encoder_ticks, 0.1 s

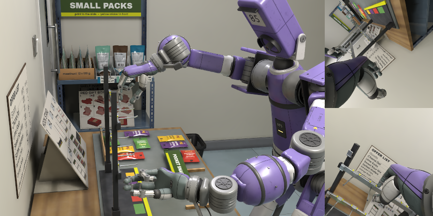R joints 123 25 -82 89 46 -90 75, 639 -78 373, 32 -8 -94, 91 -24 33, 12, tips 15 28 125, 15 66 126, 6 44 73, -10 40 66. L joints 90 39 -71 42 -4 43 -23, 766 268 251, 99 -11 11, 10 99 11, 40, tips 15 -19 125, 24 -74 125, 7 -74 125, -10 -40 66. Torso joints 470. Base. Camera 1111 1102 757, -43 -85 -31, -89 45 2
3451,2330,1112,3064,2568,1027,2899,12,15,28,125,15,66,126,6,44,73,-10,40,66,3076,2493,1243,2525,2005,2537,1792,40,15,-19,125,24,-74,125,7,-74,125,-10,-40,66,470,0,0,2048

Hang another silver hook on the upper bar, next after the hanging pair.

3433,2459,1108,3218,2568,1031,2933,12,15,27,125,15,66,126,6,44,74,-10,41,65,3077,2494,1242,2527,2005,2535,1793,40,14,-19,124,24,-74,125,7,-74,125,-10,-40,66,469,0,0,2048
